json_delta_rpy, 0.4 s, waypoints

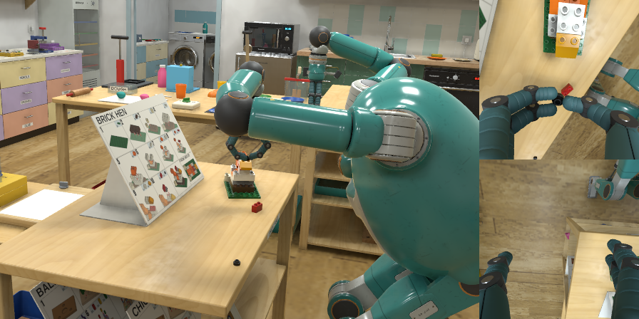R 248 -461 944, 0 0 -100, 0 100 0, 126, tips 0 -75 146, 12 74 147, -12 74 147. L 424 -43 853, -1 0 -100, -96 -28 1, 6, tips 0 13 129, 12 -10 131, -12 -10 130. Base. Camera 286 1335 1251, 11 -95 -28, -99 -13 5

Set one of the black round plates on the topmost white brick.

{"right": {"position": {"x": -0.1, "y": 0.3, "z": 0.0}, "rotation": {"roll": -0.3, "pitch": 0.1, "yaw": 0.0}}, "left": {"position": {"x": 7.3, "y": -80.4, "z": -5.7}, "rotation": {"roll": -0.4, "pitch": -0.3, "yaw": -0.2}, "grip": 0.00, "thumb": {"thumb_x": 0.0, "thumb_y": -2.2, "thumb_z": -0.8}, "index": {"index_x": 0.0, "index_y": 2.3, "index_z": -1.5}, "middle": {"middle_x": 0.0, "middle_y": 1.8, "middle_z": -0.2}}, "base": {"forward": 0.0, "left": 0.3, "turn_left": 0.0}}
